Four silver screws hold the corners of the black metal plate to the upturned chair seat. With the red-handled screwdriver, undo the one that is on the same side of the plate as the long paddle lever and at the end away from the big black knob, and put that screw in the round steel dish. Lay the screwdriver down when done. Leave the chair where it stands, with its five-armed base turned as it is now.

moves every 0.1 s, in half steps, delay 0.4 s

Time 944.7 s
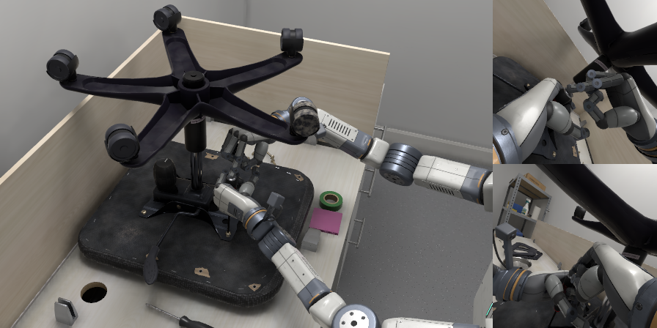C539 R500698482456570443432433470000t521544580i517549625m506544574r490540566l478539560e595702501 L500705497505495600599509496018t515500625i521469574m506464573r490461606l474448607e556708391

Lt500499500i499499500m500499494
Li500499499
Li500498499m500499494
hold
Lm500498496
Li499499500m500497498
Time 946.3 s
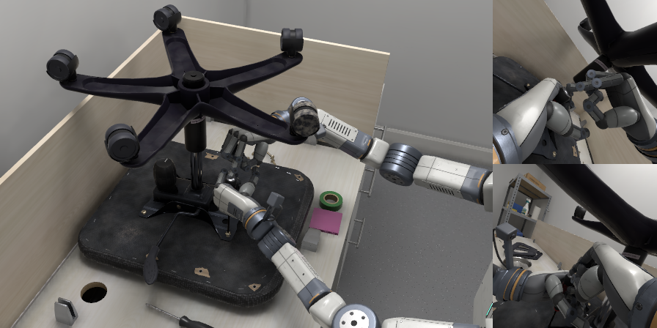C539 R500698482456570443432433470000t521544580i517551625m506544574r490540566l478539560e595702501 L500705497504495600600509497023t515501624i519462571m505462568r490461606l474448607e557708392

L474502498500436500500t499500500m501498497
L474504496498434500500t500499500m499496500
Ri499503500 L481504493500446498500m498495502
L483504492500454498500t500502500m498495502
L489504495500472500500t500502500m498495502
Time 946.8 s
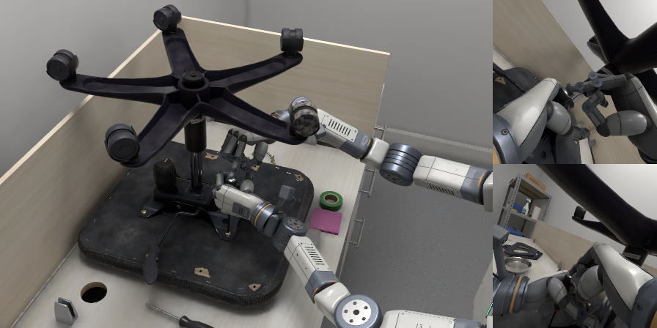C539 R500698482456570443432433470000t521544580i517550625m506544574r490540566l478539560e595702501 L495705497474494597596509526022t515501624i519461571m507465564r490461606l474448607e558707396

L496502499502488500500t500499500m499496500
Lt500499500m500497498
Lm502499495
Lt500502500i501503501m501501500
Lm500502503
